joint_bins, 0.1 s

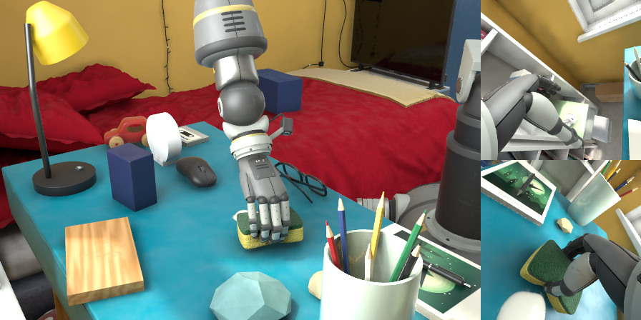R joints -33 104 -13 109 83 9 -6, 411 -408 26, 0 0 -100, 86 51 0, 40, tips 14 9 105, 17 63 105, 3 62 106, -10 58 102, -24 58 92. L joints 91 11 -70 102 42 -104 76, 593 -72 304, 0 0 -100, -100 0 0, 81, tips 13 10 103, 18 -89 104, 3 -90 105, -11 -90 102, -24 -88 86. Torso joints 219. Camera 1091 -329 449, -90 -17 -41, -18 98 -1

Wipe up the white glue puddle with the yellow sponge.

128 128 128 128 128 128 128 83 128 128 128 128 128 128 128 128 128 128 128 128 128 128 128 128 128 128 128 128 128 128 255 128 128 128 128 128 128 128 128 128 128 128 128 128 128 128 128
